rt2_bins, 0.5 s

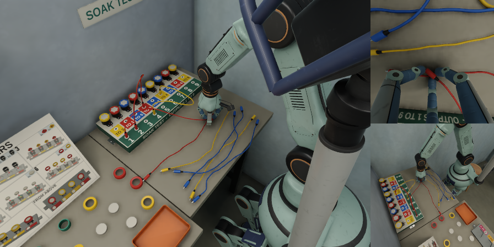R 371 -86 16, 0 -3 -100, 40 92 -2, 20, tips 0 -25 146, 13 8 147, -12 7 147. Base. Camera -1 489 781, 43 -49 -76, -77 -64 -3

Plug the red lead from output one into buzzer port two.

0 128 128 128 128 128 128 253 128 129 128 122 124 125 131 128 125 128 128 128
